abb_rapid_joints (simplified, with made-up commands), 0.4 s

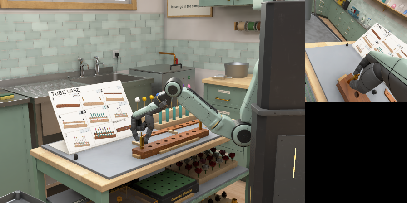R joints -84 11 119 -8 -90 13, 139 535 94, -2 7 -100, 35 94 6, 9, tips 20 36 149, 22 75 150, 8 54 84, -14 51 75. Torso joints 652. Base. Camera -1382 484 592, 98 0 -22, 0 -100 -1
MoveAbsJ [-84.4,10.9,119.2,-7.6,-90.4,12.7], v10, fine, tool0;
g_MoveTo 9.2;
Set_thumb [20.3,35.9,148.9];
Set_index [21.9,74.7,150.3];
Set_middle [8.1,53.8,83.8];
Set_ring [-13.5,50.5,75.0];
Set_torso [652.2];
Set_base [0.0,0.0,0.0];

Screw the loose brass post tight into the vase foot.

g_MoveTo 0.0;
Set_thumb [8.0,46.8,148.6];
Set_index [33.8,64.8,149.4];
Set_middle [8.1,53.7,82.9];
Set_ring [-13.5,50.5,75.1];
Set_base [0.1,0.0,0.0];
